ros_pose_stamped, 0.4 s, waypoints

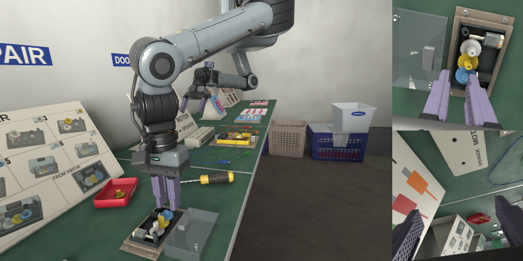R 292 49 160, 35 51 -79, -82 58 0, 94. L 366 645 65, 0 0 -100, 90 -44 0, 23. Base. Camera 309 1042 320, -3 -97 -25, -100 5 -7
right_pose: {position: {x: 0.2915, y: 0.0493, z: 0.1602}, orientation: {x: -0.435, y: 0.839, z: 0.152, w: 0.289}}
right_gripper: {position: 0.0940}
left_pose: {position: {x: 0.3664, y: 0.6454, z: 0.0648}, orientation: {x: -0.849, y: -0.529, z: 0.000, w: 0.000}}
left_gripper: {position: 0.0229}
base: {forward: 0.0000, left: 0.0000, turn_left: 0.000}

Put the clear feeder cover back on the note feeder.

right_pose: {position: {x: 0.2913, y: 0.0491, z: 0.1601}, orientation: {x: -0.435, y: 0.839, z: 0.151, w: 0.289}}
left_pose: {position: {x: 0.3360, y: 0.6768, z: 0.0661}, orientation: {x: -0.849, y: -0.529, z: 0.000, w: 0.000}}
left_gripper: {position: 0.0337}
base: {forward: 0.0000, left: -0.0001, turn_left: 0.000}
